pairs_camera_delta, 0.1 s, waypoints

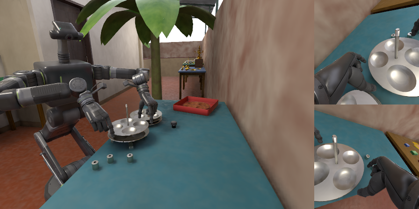R -219 116 731, 18 89 43, 69 20 -70, 55, tips 15 -1 124, 15 94 125, 6 43 74, -10 40 66, -21 39 59. L -61 73 873, -13 98 16, -68 -21 71, 56, tips 15 2 125, 15 -95 125, 6 -44 74, -10 -40 66, -21 -40 59. Base. Camera 407, -3 -95 -30

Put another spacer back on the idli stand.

R: position x=+0 y=-11 z=-7 rotation rx=+0.0 ry=+0.0 rz=+0.1 grip=-1 thumb thumb_x=+0 thumb_y=+0 thumb_z=+0 index index_x=+0 index_y=-1 index_z=+1 middle middle_x=+0 middle_y=+0 middle_z=+0 ring ring_x=+0 ring_y=+0 ring_z=-1 little little_x=+0 little_y=+0 little_z=+0 | L: position x=+3 y=-11 z=+1 rotation rx=+0.2 ry=+0.0 rz=-0.2 grip=+1 thumb thumb_x=+0 thumb_y=+0 thumb_z=+0 index index_x=+0 index_y=+1 index_z=+0 middle middle_x=+0 middle_y=+0 middle_z=-1 ring ring_x=+0 ring_y=+0 ring_z=+0 little little_x=+0 little_y=+1 little_z=-1 | base forward=+0 left=+0 turn_left=+0.0
